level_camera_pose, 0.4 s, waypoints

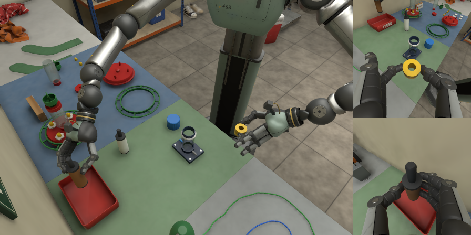R -312 685 376, -12 48 -87, -99 1 14, 30, tips 0 -23 144, 23 22 146, 0 25 146, -23 21 145. L 222 656 510, -80 58 19, 22 -1 97, 30, tips 0 24 144, 23 -84 143, 0 -24 147, -23 -84 143. Base. Camera 862, 0 76 65, 100 0 0
R422671344488548413401501514030t500500500i500500500m500500500r500500500 L556664378420558519522499597030t500500500i500500500m500500500r500500500 B500500500

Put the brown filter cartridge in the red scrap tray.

R419690342480548415403499523016t500538479i500477491m500475491r500479492 L556664377420558519522499597015t500462480i500494496m500558453r500494496 B499500500
